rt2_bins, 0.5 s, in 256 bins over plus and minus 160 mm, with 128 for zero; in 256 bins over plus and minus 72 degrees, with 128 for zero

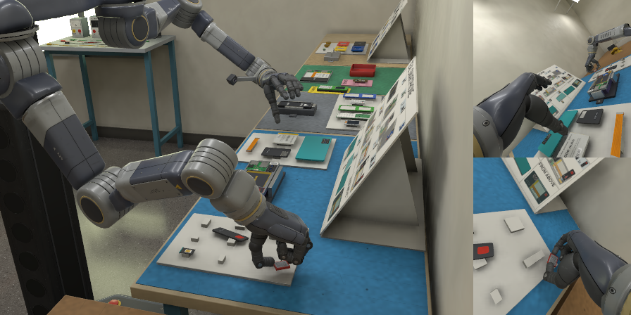R 597 -252 20, 0 0 -100, 86 51 0, 11, tips 18 28 107, 18 64 108, 7 44 65, -9 41 59, -21 39 54. L 476 303 117, 43 -64 -64, -36 53 -77, 96, tips 15 12 123, 21 -106 124, 4 -106 125, -13 -107 122, -28 -104 102. Base. Camera 749 -922 528, -29 87 -40, 95 30 -4

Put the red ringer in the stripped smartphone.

0 110 169 160 133 128 152 255 128 128 128 128 128 128 128 128 128 128 128 128 128 128 128 128 128 128 128 128 128 0 128 128 128 128 128 128 128 128 128 128 128 128 128 128 128 128 128 128
